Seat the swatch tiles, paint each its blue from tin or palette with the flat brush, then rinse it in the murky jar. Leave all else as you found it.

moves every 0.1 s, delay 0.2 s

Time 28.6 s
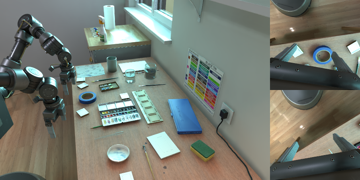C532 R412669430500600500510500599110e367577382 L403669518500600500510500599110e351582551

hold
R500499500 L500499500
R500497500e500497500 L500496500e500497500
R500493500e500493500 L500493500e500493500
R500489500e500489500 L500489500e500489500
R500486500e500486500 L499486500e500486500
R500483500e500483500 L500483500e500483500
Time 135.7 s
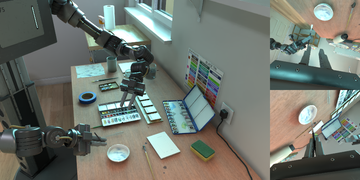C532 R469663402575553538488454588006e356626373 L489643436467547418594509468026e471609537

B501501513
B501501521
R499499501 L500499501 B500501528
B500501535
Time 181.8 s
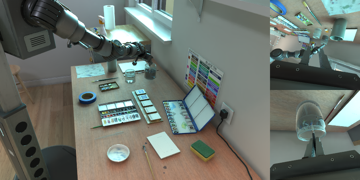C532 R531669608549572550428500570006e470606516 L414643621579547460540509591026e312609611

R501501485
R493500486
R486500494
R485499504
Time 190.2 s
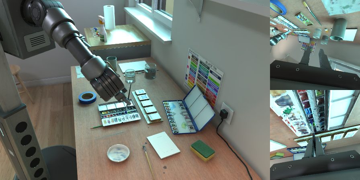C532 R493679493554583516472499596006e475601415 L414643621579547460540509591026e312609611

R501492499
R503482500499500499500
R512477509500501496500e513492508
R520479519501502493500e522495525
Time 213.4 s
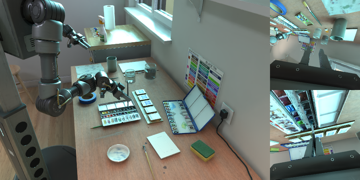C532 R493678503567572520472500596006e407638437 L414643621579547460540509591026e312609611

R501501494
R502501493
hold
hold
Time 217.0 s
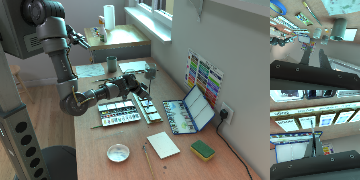C532 R523676500560574532456497590006e436632428 L414643621579547460540509591026e312609611

R498503511
R495503523
R495503524
R499503508
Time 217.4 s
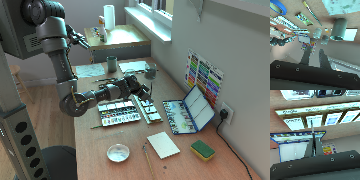C532 R525676496560574531456498590006e436632426 L414643621579547460540509591026e312609611

R505503489
R508503477
R509503476
R504503493
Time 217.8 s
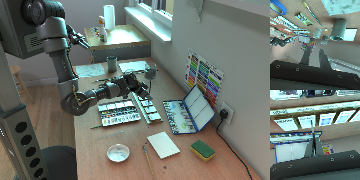C532 R524676500560574532456497590006e437633429 L414643621579547460540509591026e312609611

R498503511
R494503524
R494503524
R499503508
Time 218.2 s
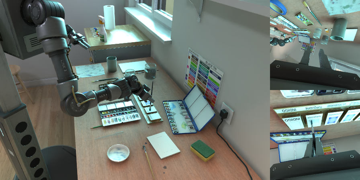C532 R526676496560574531456498590006e437632427 L414643621579547460540509591026e312609611

R505503489
R509503476
R509503476
R504503492
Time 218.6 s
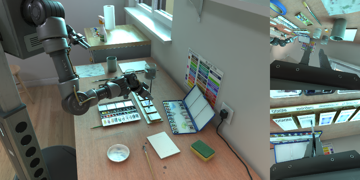C532 R525676501560574532456497590006e437633429 L414643621579547460540509591026e312609611

R499503511
R495503524
R495503524
R499503508
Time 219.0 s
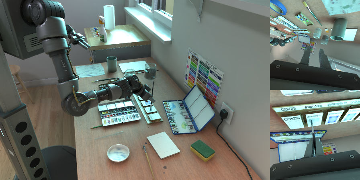C532 R527676497560574531456498590006e438632428 L414643621579547460540509591026e312609611

R505503489
R509503476
R509503475
R504503492
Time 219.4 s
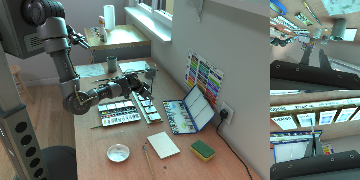C532 R527676501560574532456497590006e438633430 L414643621579547460540509591026e312609611

R498503511
R494503525
R494503524
R499503507
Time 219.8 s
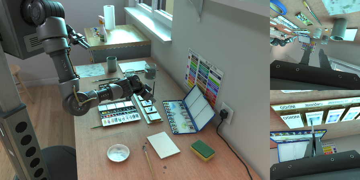C532 R528676497560574531456498590006e439632429 L414643621579547460540509591026e312609611

R505502488
R509503476
R509503477
R504503493
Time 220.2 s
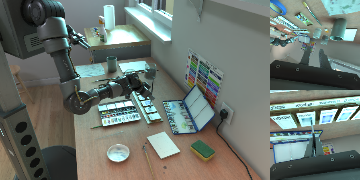C532 R528676501560574532456497590006e439633431 L414643621579547460540509591026e312609611

R498503511
R494502524
R495502524
R500502507
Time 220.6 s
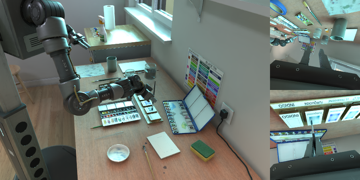C532 R529676497560574531456498590006e439632429 L414643621579547460540509591026e312609611

R505502489
R508502476
R508502476
R503502493
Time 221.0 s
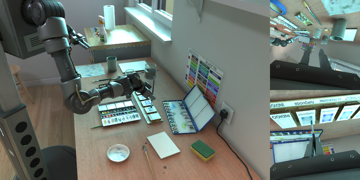C532 R529676501560574532456497590006e440633432 L414643621579547460540509591026e312609611

R498502512
R495502525
R495502524
R500502507
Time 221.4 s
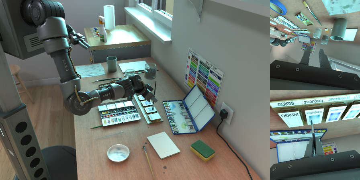C532 R530676498560574531456498590006e440632430 L414643621579547460540509591026e312609611

R505502488
R509502476
R508502477
R503502494
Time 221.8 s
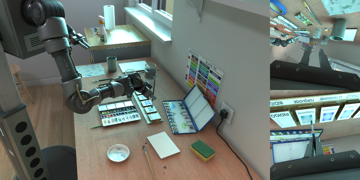C532 R530676502560574532456497590006e440633432 L414643621579547460540509591026e312609611

R498502512
R494502524
R495502523
R500502507
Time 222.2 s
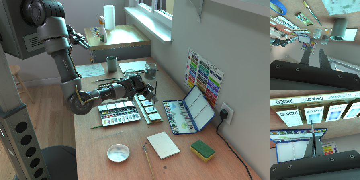C532 R531676498560574531456498590006e441632431 L414643621579547460540509591026e312609611

R504502489
R507502478
R507502478
R504502486
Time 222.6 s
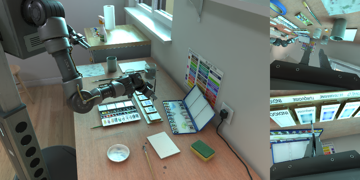C532 R531676502560574532456497590006e441633433 L414643621579547460540509591026e312609611

hold
hold
hold
hold
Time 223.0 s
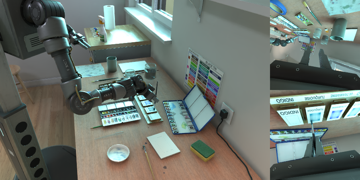C532 R533676496560574532456497590006e441632430 L414643621579547460540509591026e312609611

R501492500499500500500
R501481504e508497499
R500475521500499499500
R499477539500497499500
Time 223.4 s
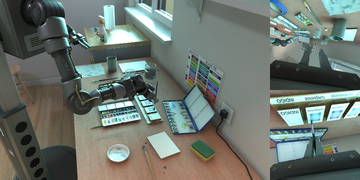C532 R532675496560574531456498590006e441632430 L414643621579547460540509591026e312609611

R498481552500496499500
R499485557500496499500
R498490556501496499500
R498490557501495498500
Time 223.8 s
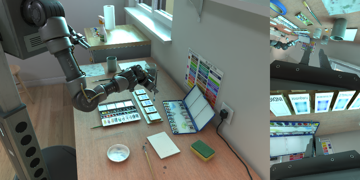C532 R532666510560573533453499588006e447632437 L414643621579547460540509591026e312609611

R498490556500495498500
R498489557500495499500
R497489556500496500500
R497488557501496500500
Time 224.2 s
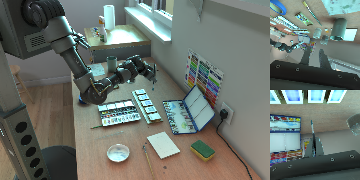C532 R532662533559572537447499585006e454633452 L414643621579547460540509591026e312609611

R497487556501495500500
R497486556500495500500
R497486556500495500500
R497487555500495501500
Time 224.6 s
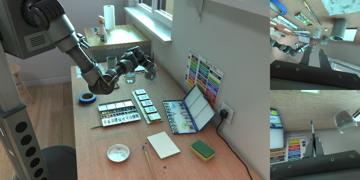C532 R531658553557572540443499582006e461631468 L414643621579547460540509591026e312609611

R496488556500494501500
R497489557500494500500
R497492556500493499500
R498495554500493499500
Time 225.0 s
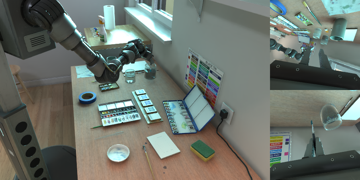C532 R530652579553572545436499577006e465625487 L414643621579547460540509591026e312609611

R498498542500494499500
R498500530500496500500
R499501515500498500500
hold
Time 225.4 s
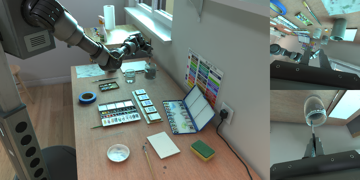C532 R530649601550572549430500571006e468616505 L414643621579547460540509591026e312609611

hold
hold
hold
R503509503
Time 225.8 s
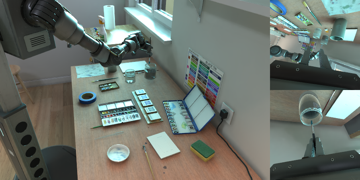C532 R529650605549572550428500570006e468613508 L414643621579547460540509591026e312609611

R504520506
R503533507
R500542506
R498538504
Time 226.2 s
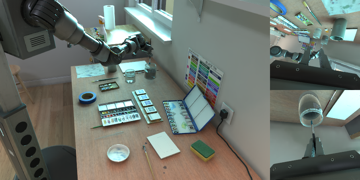C532 R530653606549572550428500570006e468612510 L414643621579547460540509591026e312609611

R499527503
R503518505
R508511505
R511505498
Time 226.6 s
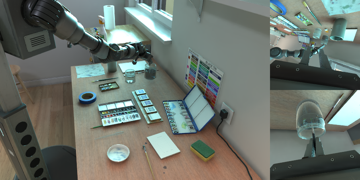C532 R530668608549572550428500570006e465610515 L414643621579547460540509591026e312609611

R508502490
R501501485
R492500486
R486500493
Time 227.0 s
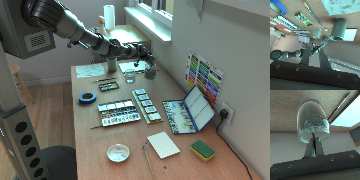C532 R534671608549572550429500570006e467606518 L414643621579547460540509591026e312609611

R484499504
R490499513
R498500516
R509500512
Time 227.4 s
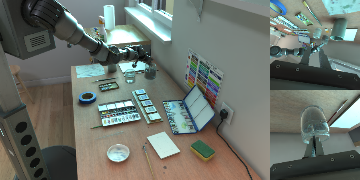C532 R529671605549572550428500570006e465613512 L414643621579547460540509591026e312609611

R515500505
R514499495
R509499488
R501500485
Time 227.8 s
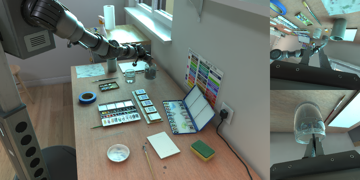C532 R532671610549572550428500570006e465606520 L414643621579547460540509591026e312609611

R492500487e501519475
R486500495
R485500504
R491499512
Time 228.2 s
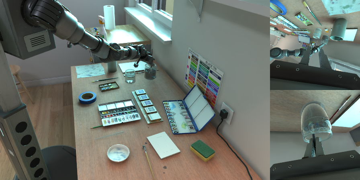C532 R533671604549572550429500570006e467611513 L414643621579547460540509591026e312609611

R499500515
R508500513
R513500507
R510499502
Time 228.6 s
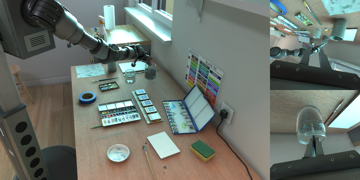C532 R529671608549572550428500570006e465610516 L414643621579547460540509591026e312609611

R504499500
hold
hold
hold
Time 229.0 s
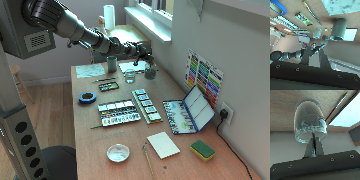C532 R533671610549572550428500570006e466604521 L414643621579547460540509591026e312609611

R500490499
R499477497
R498461494
R496451491
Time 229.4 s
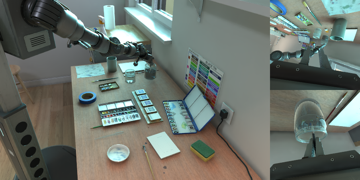C532 R533670610549572550428500570006e466605520 L414643621579547460540509591026e312609611

R493450484501499502500
R490458475501500504500
R486475461501501505500
R482492452502501506500
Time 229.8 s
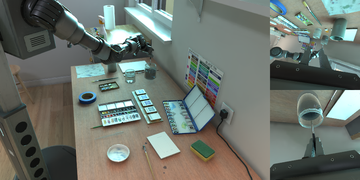C532 R531654607549572550428500570006e469612510 L414643621579547460540509591026e312609611

R481505446503501506500
R481510446504501505500
R482515446504501503500e469530461
R483517447504501501500
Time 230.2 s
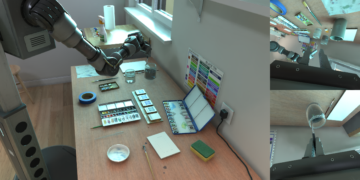C532 R524646588543574552429492570006e462624496 L414643621579547460540509591026e312609611

R485519448503501501500
R485520448503501500500
R486521447503503500500
R486521446502504499500
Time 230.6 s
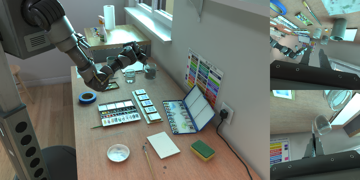C532 R517652566542572555431486571006e450635480 L414643621579547460540509591026e312609611

R488519446501507499500
R489517446499509498500
R488516444498511499500
R488514443497512498500
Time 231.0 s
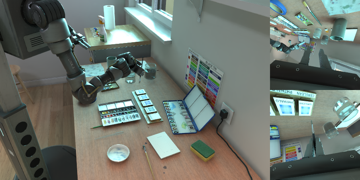C532 R511660545546570555435485574006e437640461 L414643621579547460540509591026e312609611

R489513443496514498500
R489513443495516498500
R488513444494516498500
R488514446493516498500
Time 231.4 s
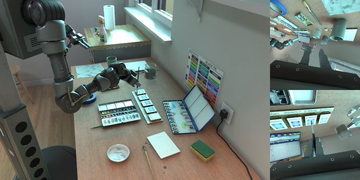C532 R506666521556571543448489585006e422640443 L414643621579547460540509591026e312609611

R490513455494514498500
R493509468495511498500
R496506484
hold
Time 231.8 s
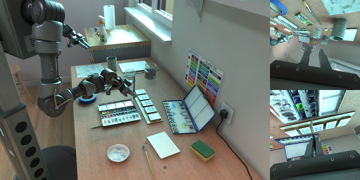C532 R502671502564572527465497594006e407638437 L414643621579547460540509591026e312609611

R501501500
hold
hold
R503507502
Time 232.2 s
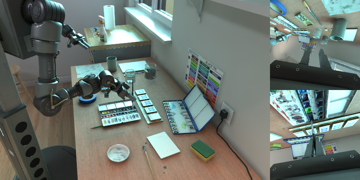C532 R501673496567572520472500596006e403638438 L414643621579547460540509591026e312609611

R506513504
R506515503
R503513501
R501508499
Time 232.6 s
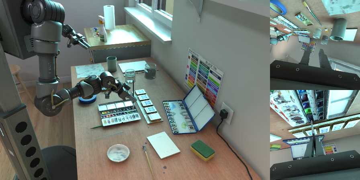C532 R501675496567572520472500596006e404638438 L414643621579547460540509591026e312609611

R500502497
R500501495
R501502495
R501501498
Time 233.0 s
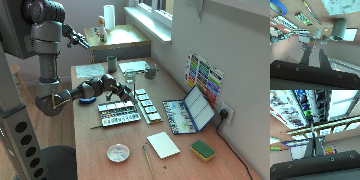C532 R503678496567571520472500596006e405638438 L414643621579547460540509591026e312609611

R500501502
R498501505
R498501506
R499501502
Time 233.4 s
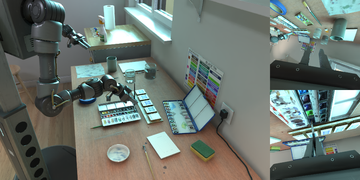C532 R503678495567572520472500596006e405638438 L414643621579547460540509591026e312609611

R501501498
R502501495
R502501494
R500501498
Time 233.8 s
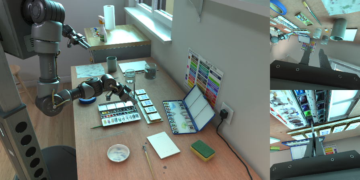C532 R503678497567572520472500596006e405638438 L414643621579547460540509591026e312609611

R499501502
R498501506
R498501506
R499501502
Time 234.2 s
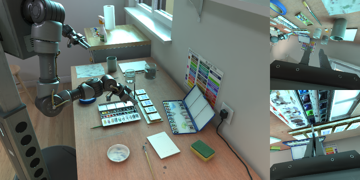C532 R503678495567572520472500596006e405638438 L414643621579547460540509591026e312609611

R501501497
R501501495
R502501494
R501501496
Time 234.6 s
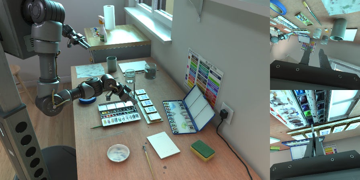C532 R503678496567572520471500596006e405638438 L414643621579547460540509591026e312609611

hold
hold
hold
R500493500
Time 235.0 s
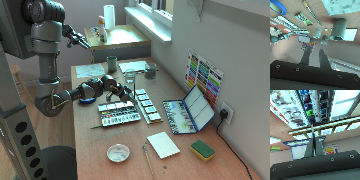C532 R503678495567572520472500596006e405638437 L414643621579547460540509591026e312609611

R503485499
R515478495
R527477490
R538482484499501500500
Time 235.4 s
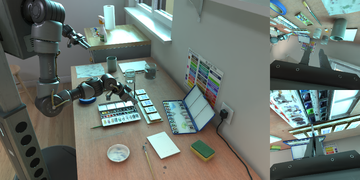C532 R503676495567572520471500596006e405638437 L414643621579547460540509591026e312609611

R541491480
R542498478
R538503479501500500500
R530505484
